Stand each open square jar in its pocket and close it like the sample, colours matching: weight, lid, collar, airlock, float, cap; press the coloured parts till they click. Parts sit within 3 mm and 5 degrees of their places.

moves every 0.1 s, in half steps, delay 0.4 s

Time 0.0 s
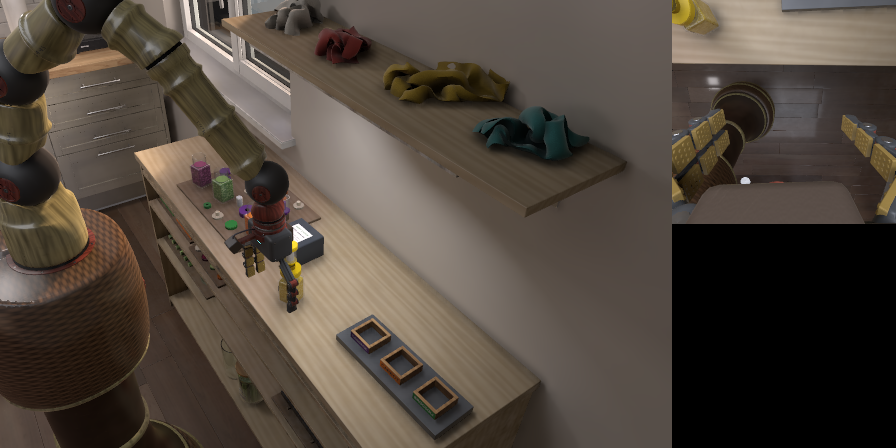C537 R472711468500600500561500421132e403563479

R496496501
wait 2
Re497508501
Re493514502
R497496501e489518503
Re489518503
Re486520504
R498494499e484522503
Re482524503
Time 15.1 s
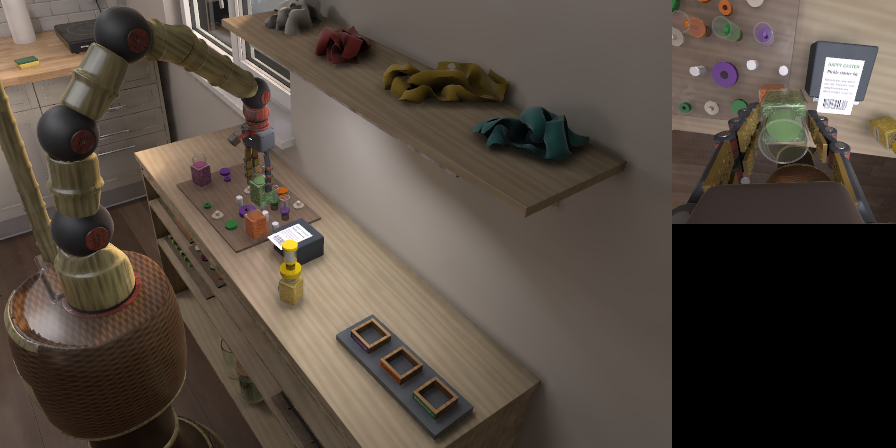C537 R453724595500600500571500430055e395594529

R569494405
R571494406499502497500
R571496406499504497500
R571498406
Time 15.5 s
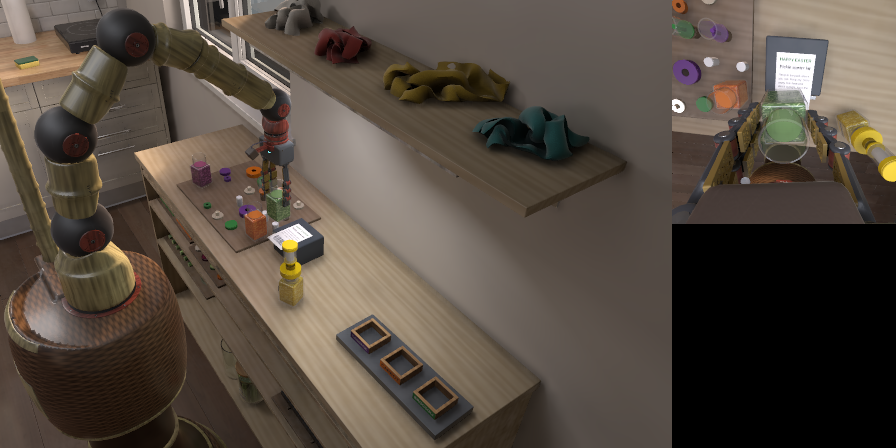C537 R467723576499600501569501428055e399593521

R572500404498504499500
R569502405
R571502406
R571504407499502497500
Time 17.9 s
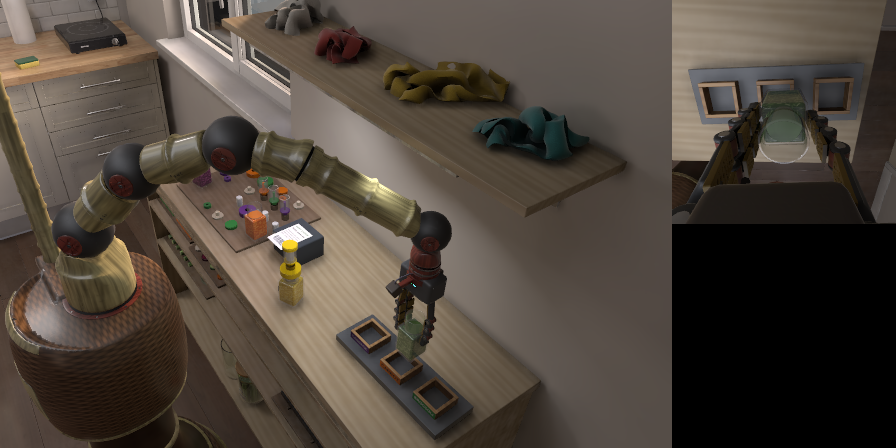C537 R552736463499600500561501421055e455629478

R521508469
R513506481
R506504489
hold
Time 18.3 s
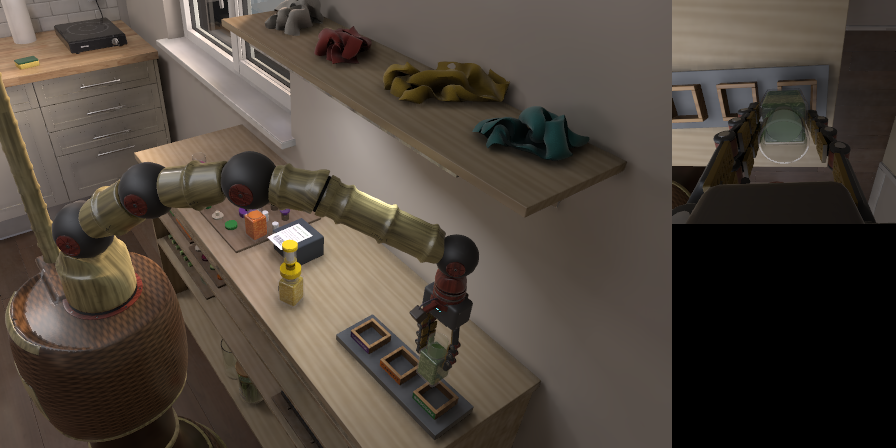C537 R563739450500600500561500421055e462643471

hold
R496494501
hold
hold
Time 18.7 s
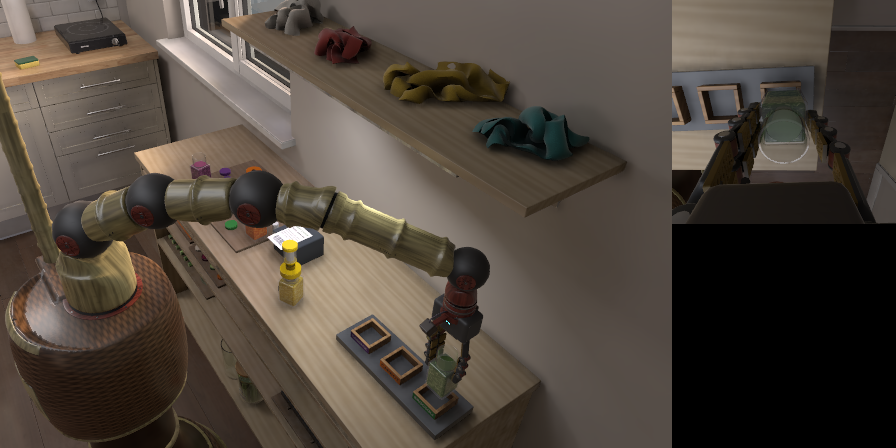C537 R567742445500600500561500421055e465650469

hold
hold
R492492504
R492492506
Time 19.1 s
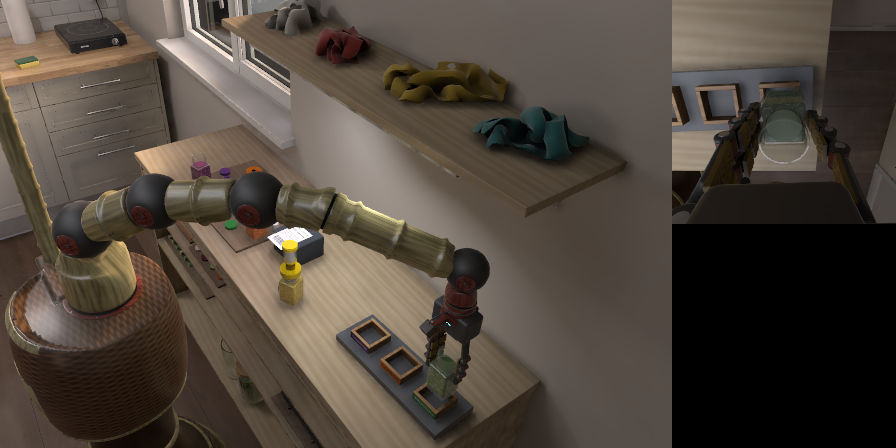C537 R567742444500600500561500421055e465651469

R492492504
hold
hold
R496494501
R496496501
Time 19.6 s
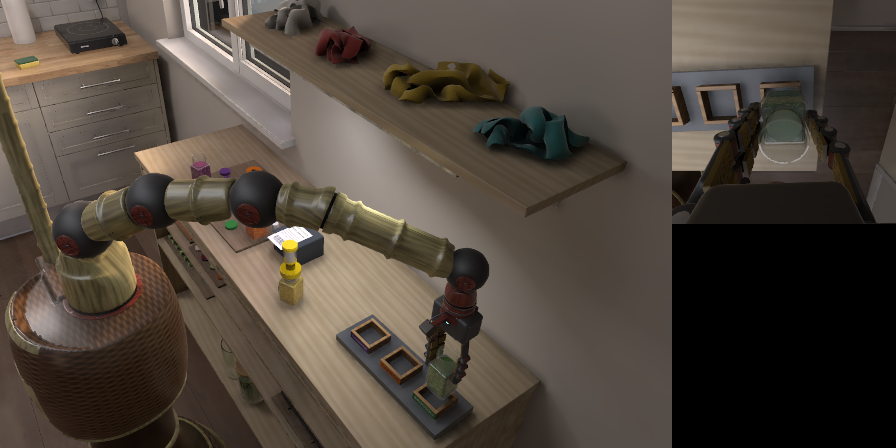C537 R566742445500600500561500421055e465650469

R493500502
R491504501
R489506501
R492504499500498500500
R492504499
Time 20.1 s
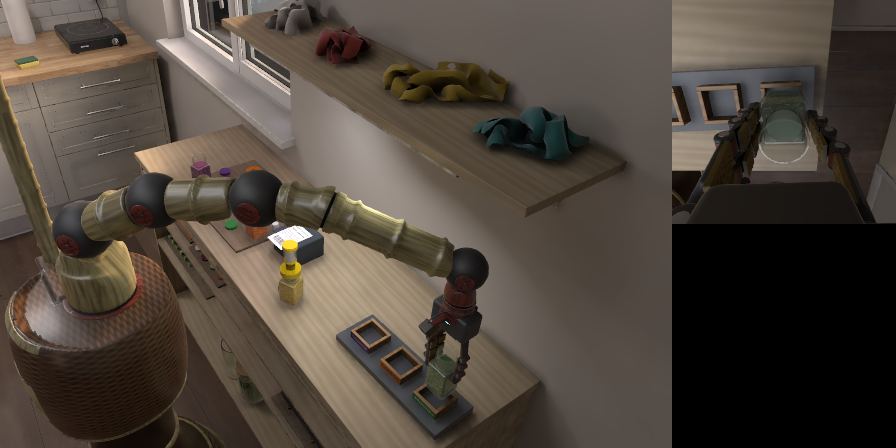C537 R566742445500600500561500421055e465650469

R492506499
R491506501
R491506501
R494504500
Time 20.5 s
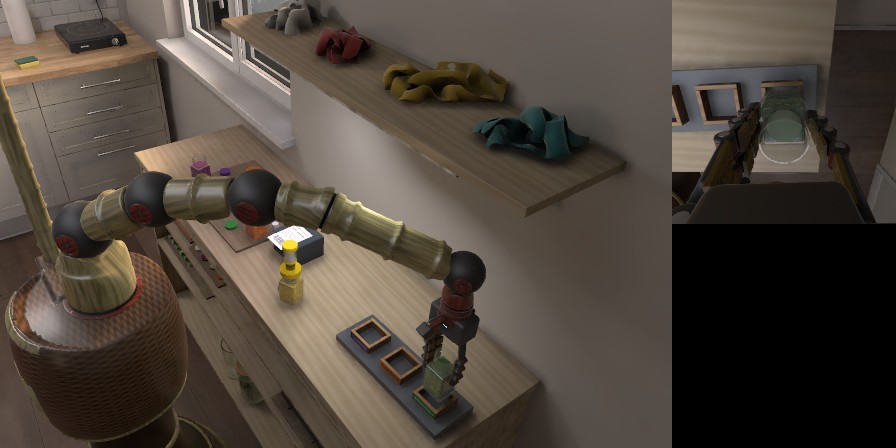C537 R565744445500600500561500421055e465649469

R494506500
R496506501
R496506501
R497504501
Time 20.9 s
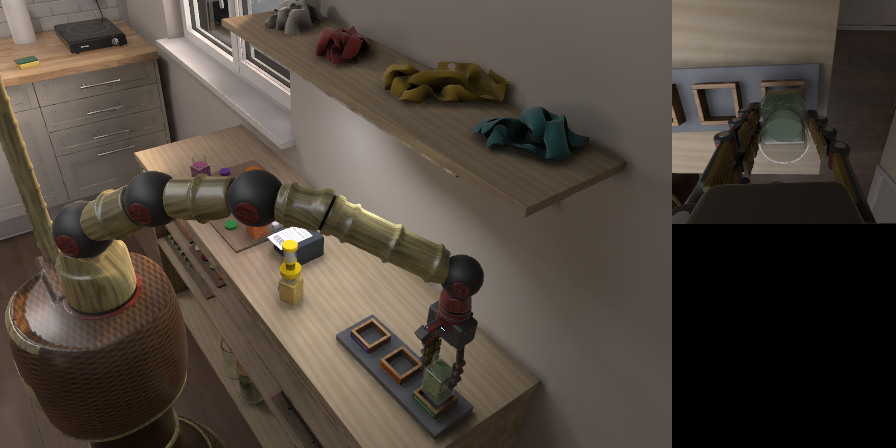C537 R565747445500600500561500421055e465649469

R496494501
hold
hold
hold
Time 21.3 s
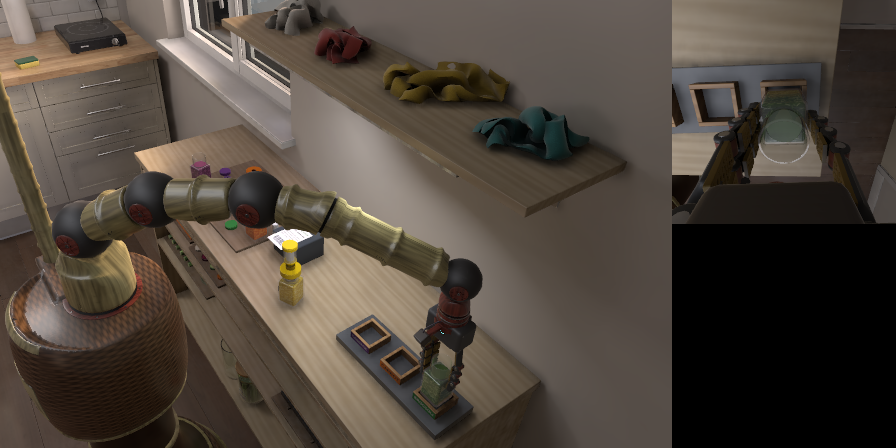C537 R564749445500600500561500421055e465651469

hold
hold
R497488501500500500500
R497482501500502500500
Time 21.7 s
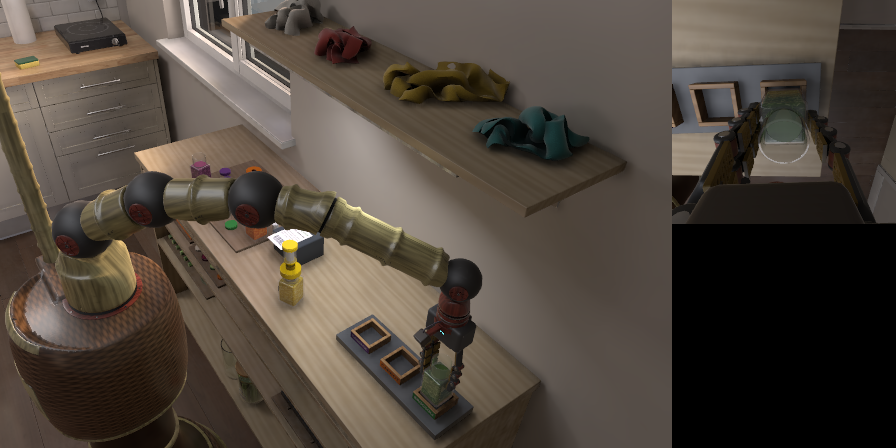C537 R564749445500600500561500421055e465650469

R497480501
R496484501
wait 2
R496496501
R496498501
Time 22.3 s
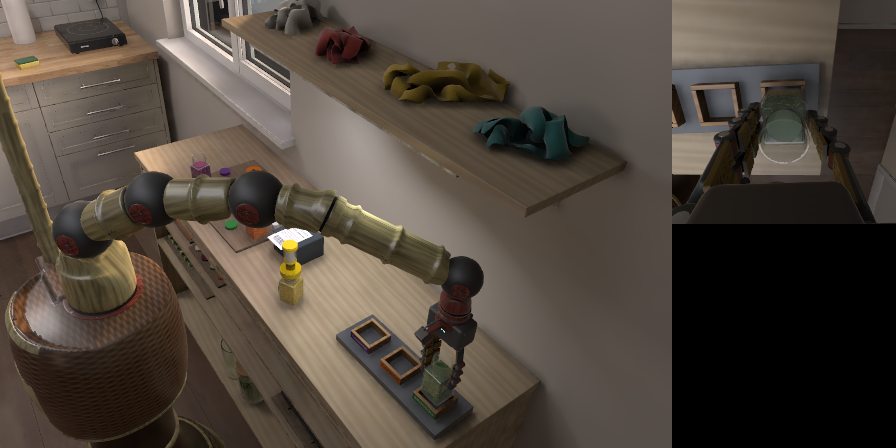C537 R565747445500600500561500421055e465650469

R496498501
R496498501
hold
hold
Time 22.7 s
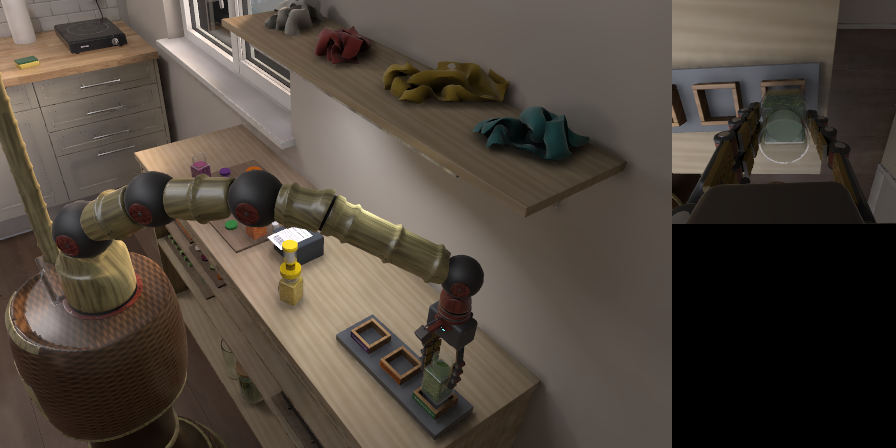C537 R565747445500600500561500421055e465650469

hold
hold
R496498501
R496502501
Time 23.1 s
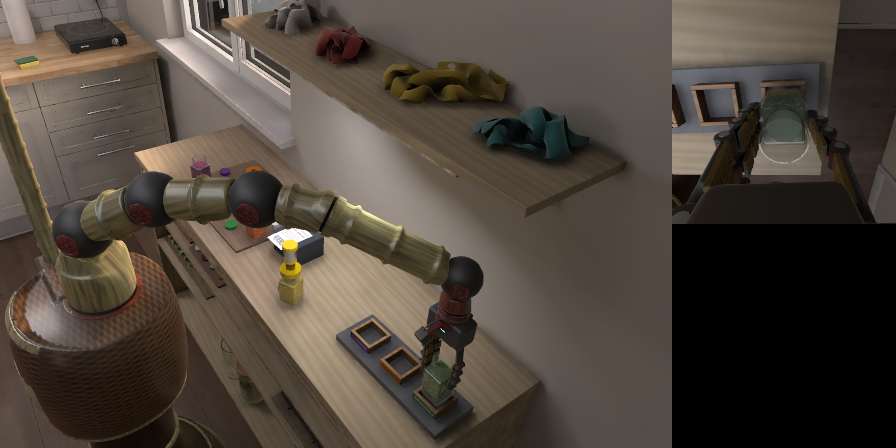C537 R565747445500600500561500421055e465650469

R496506501
R497506501500498500500
R497504501
R496504501
R496504501
R496504501
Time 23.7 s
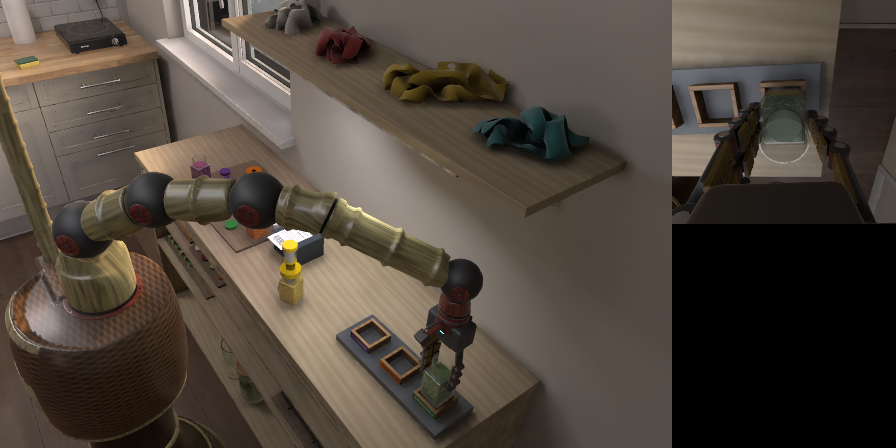C537 R564749445500600500561500421055e465651469

R496504501
R496504501
R496506501
R496506501
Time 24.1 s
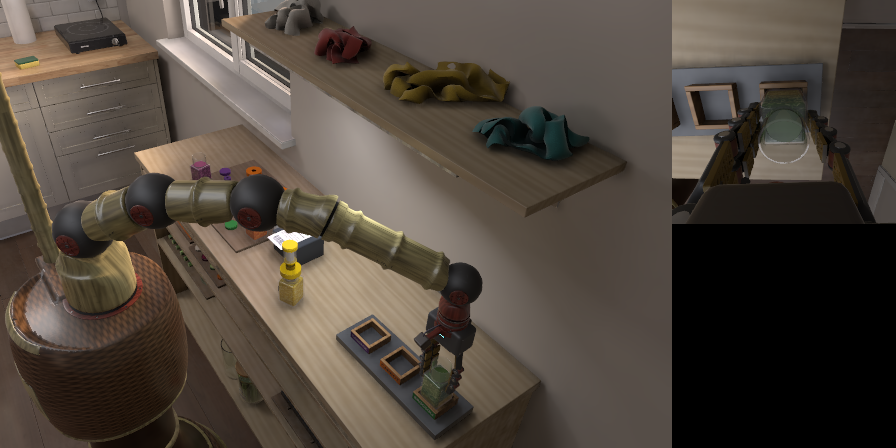C537 R565752445500600500561500421055e466652469

R496506501
R496504501
R496494501
hold
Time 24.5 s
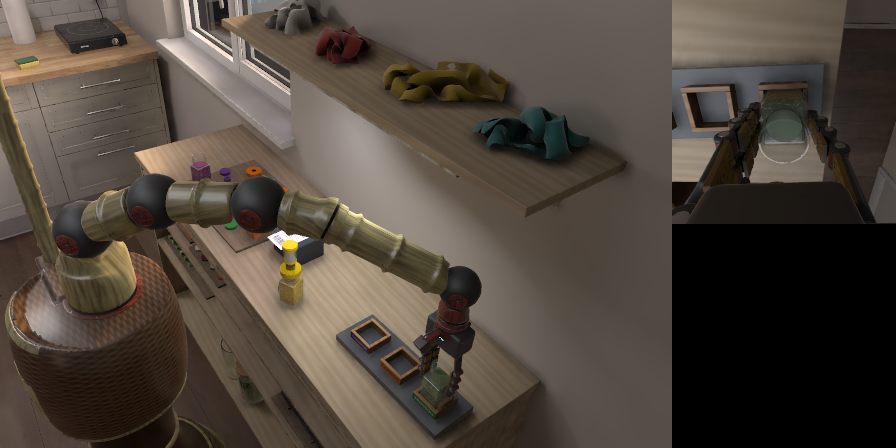C537 R565754445500600500561500421055e466653469

hold
hold
hold
hold
R496496501500500500513
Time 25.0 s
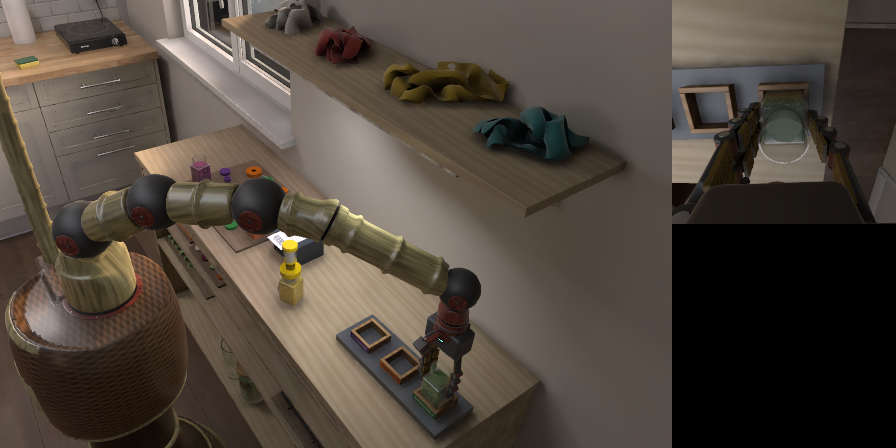C537 R564755445500600500561500421055e466654469

hold
hold
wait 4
R497484501
R496468501
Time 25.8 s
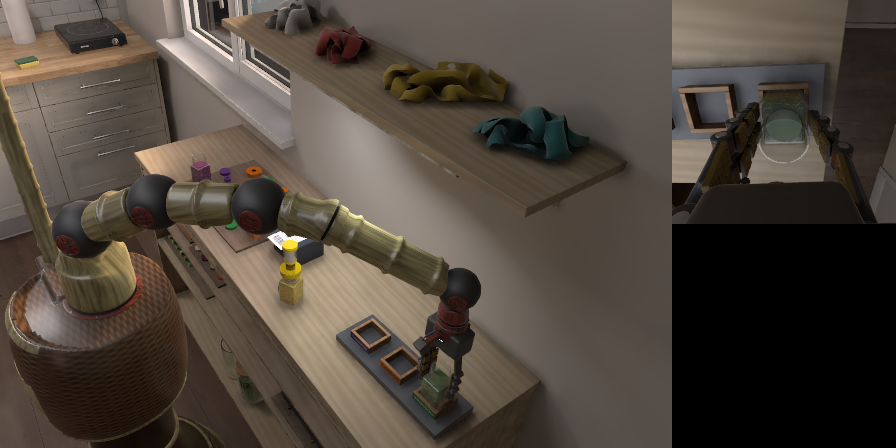C537 R564755445500600500561500421064e466654469

R496450501
R496438501
R496436501
R496446501500500500508
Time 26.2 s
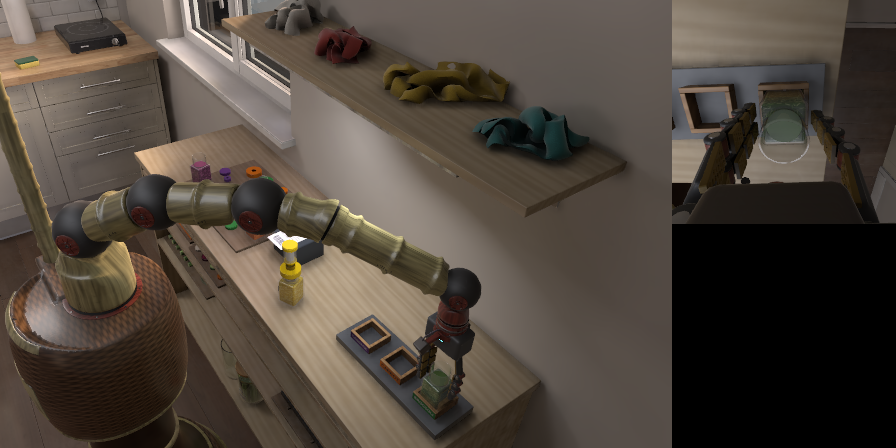C537 R564754445499600500561500421069e466654469

R492462506
R489470515
R480476534500502500500
R469484555500506500500
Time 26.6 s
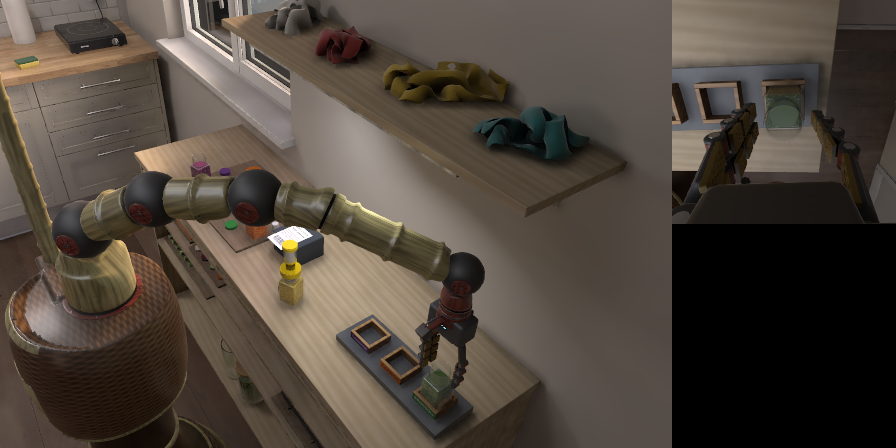C537 R565743445500600500561500421069e464649469

R458488577500510500500
R449490591500516500500
R444492599500520500500
R441494603500522500500
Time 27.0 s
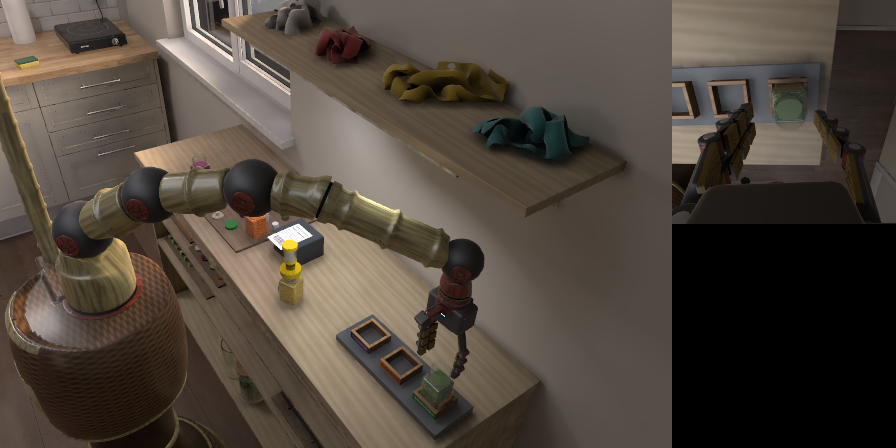C537 R563738448500600500561500421077e462643471

R443496603502524501500
R443496603502526501500
R443498603501528503500
R442498605501528503500
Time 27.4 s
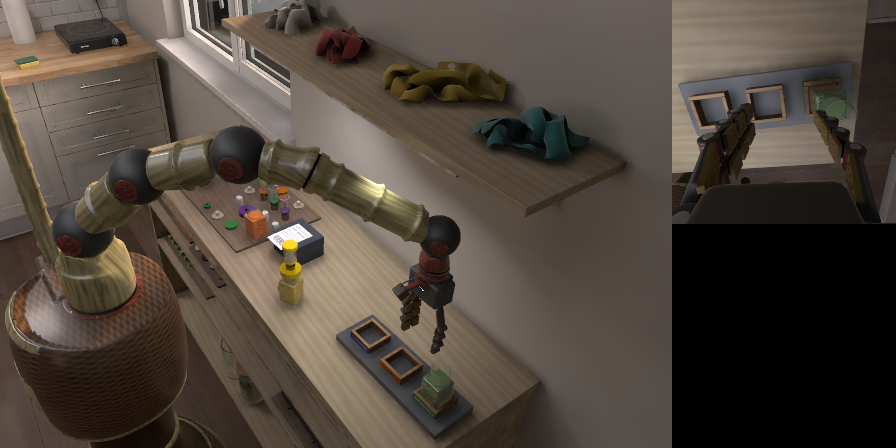C537 R554737465500600499553499415077e455630480

R443496603502530501500
R443496603502530501500
R441496603502532501500
R437498601502532501500
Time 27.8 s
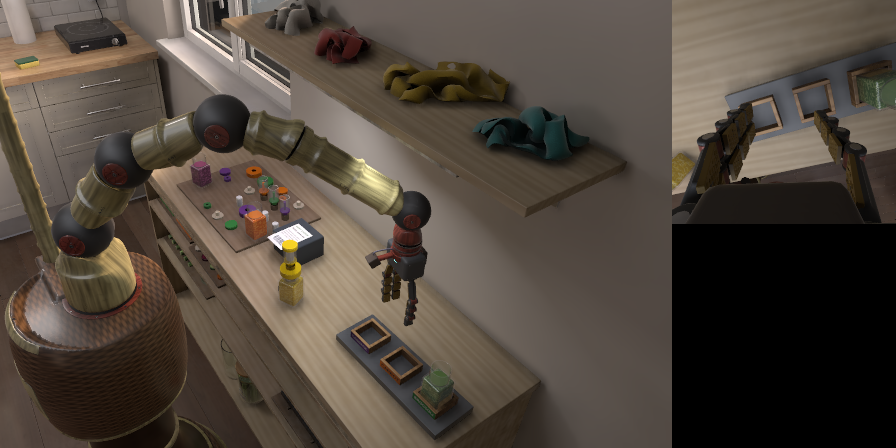C537 R543737486500600499536499407077e448620490

R436496599502534501500
R433498596501534503500
R431496595501534503500
R427498594502534501500
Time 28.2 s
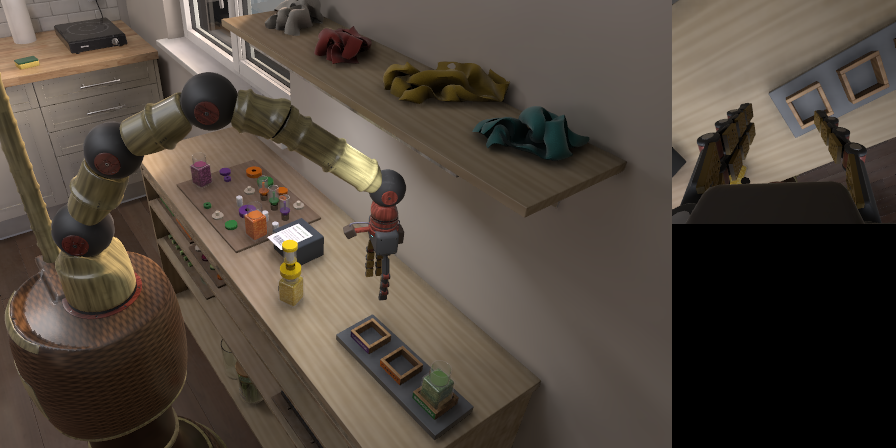C537 R532737507500600499516499401077e440614500

R425498593500536500500
R422498590500536500500
R419498587502534501500
R416498584502532501500
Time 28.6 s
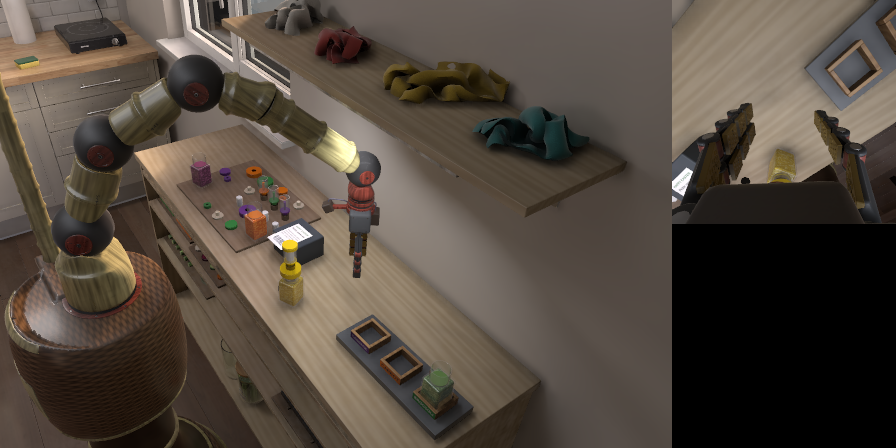C537 R519737527500600499492499400077e433609508

R416496582502532501500
R414496581501532503500
R411500578501532503500
R411500578501530503500
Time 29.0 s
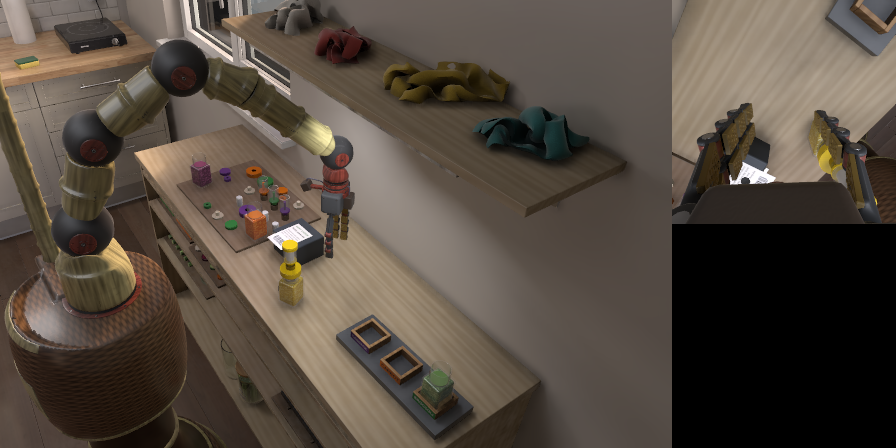C537 R503737546501600499467499405077e424605516

R412498576502528501500
R412496576502528501500
R412498576502526501500
R414498575501524503500
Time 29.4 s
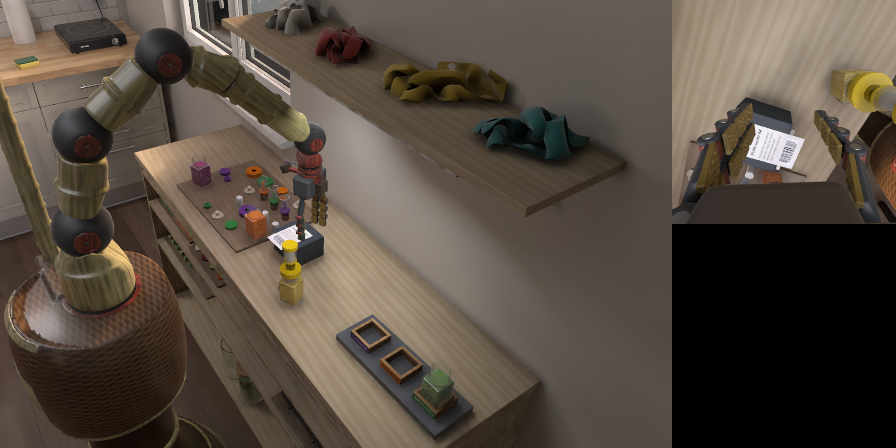C537 R486738562500600499447499415077e415602522

R420498570501520503500
R429498563501516503500
R438498555502512501500
R445498545502510501500
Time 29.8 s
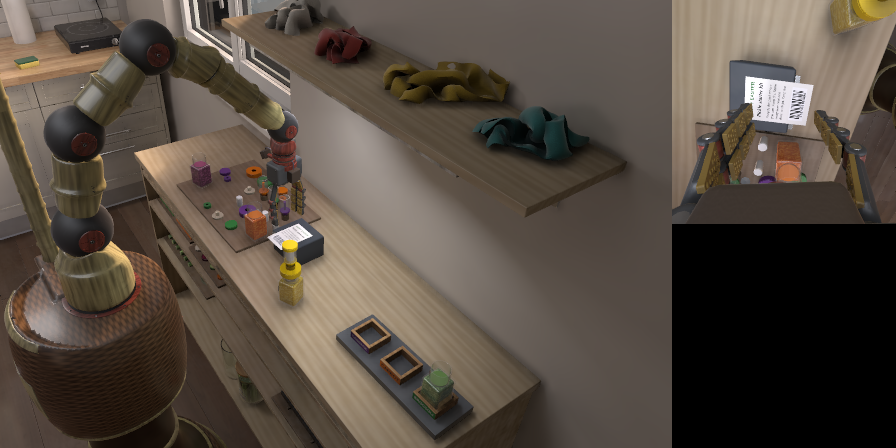C537 R468738578501600499431500427077e406600528

R454498537502508501500
R463498528
R474498521
R484496511
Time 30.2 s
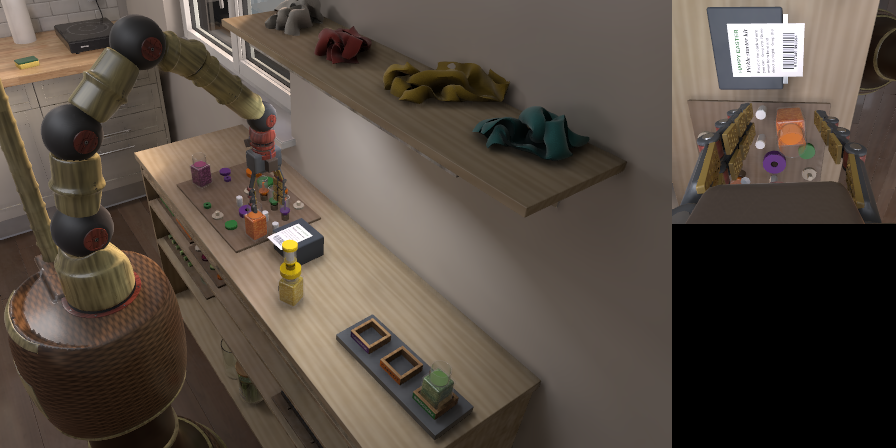C537 R453738592501600499423500436077e400599533

R492496506
hold
hold
hold
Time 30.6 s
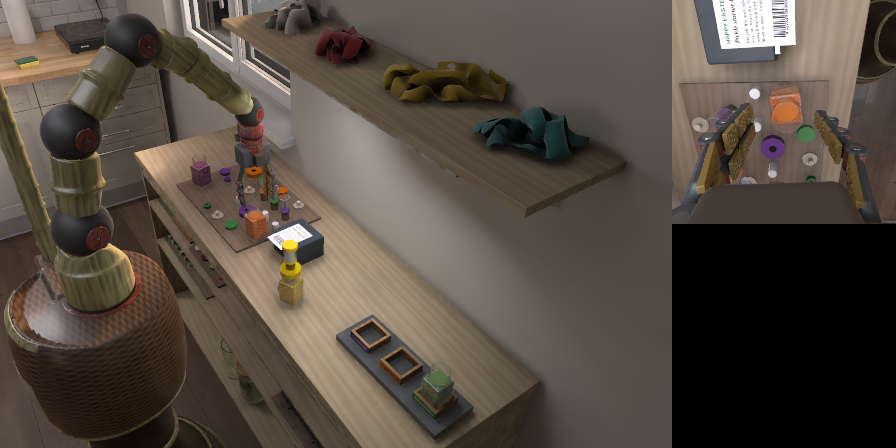C537 R445738599501600499421500439077e397600536

hold
hold
R502498494
R503498492
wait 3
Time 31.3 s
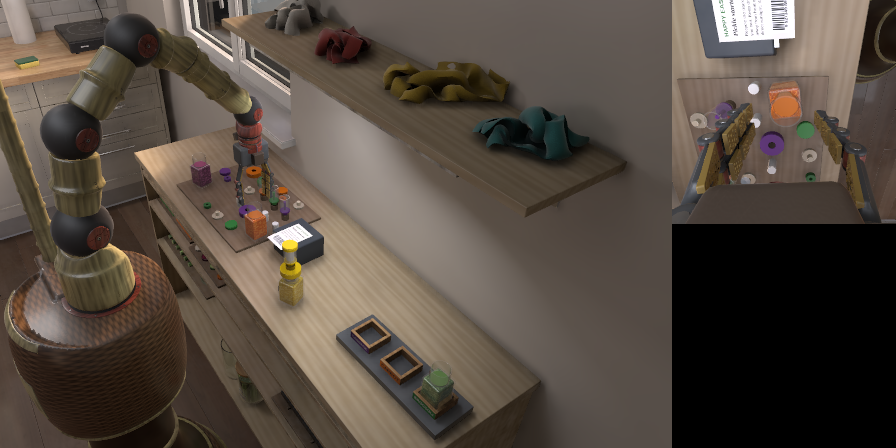C537 R444738600500600500421500439077e397600536

R497508497500498500500
R495524496
R495542496500494500500
R497552497500492500500
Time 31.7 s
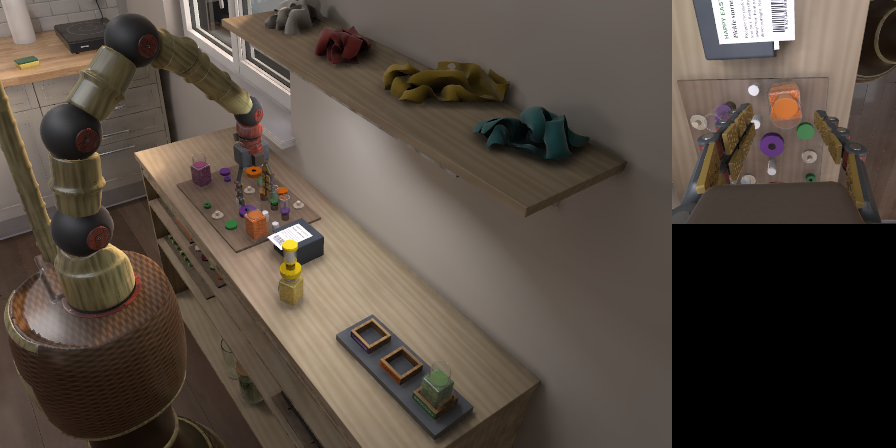C537 R445738599500600500421500439077e397600536

R499552497
R499548497502496501500
R499538497
R501530496503498499464
